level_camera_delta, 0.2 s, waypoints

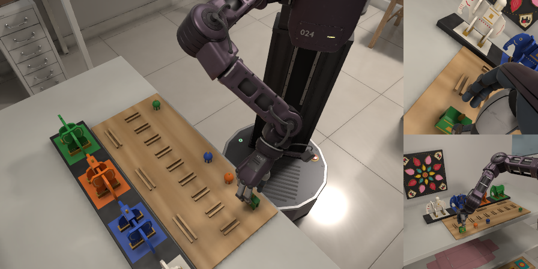R 121 690 356, 5 99 -12, -78 -4 -62, 29, tips 13 18 104, 20 59 106, 5 60 105, -9 34 55, -18 33 50. Base. Camera 1536, -1 79 62, 100 1 0

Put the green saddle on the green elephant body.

R500528500499500500486t500506500i500490500m500492500r500500499l500500500 B500500500
